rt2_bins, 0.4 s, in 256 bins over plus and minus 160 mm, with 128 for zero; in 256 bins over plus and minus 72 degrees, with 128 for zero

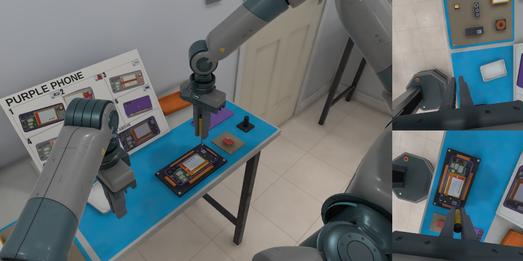R 558 40 935, 0 -1 -100, 99 14 0, 14. L 477 391 975, 0 0 -100, 100 0 0, 9. Base. Camera 83 537 1545, 53 -53 -66, -70 -71 0

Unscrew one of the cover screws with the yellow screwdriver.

0 128 126 120 129 127 127 255 128 128 128 128 128 128 236 128 128 128
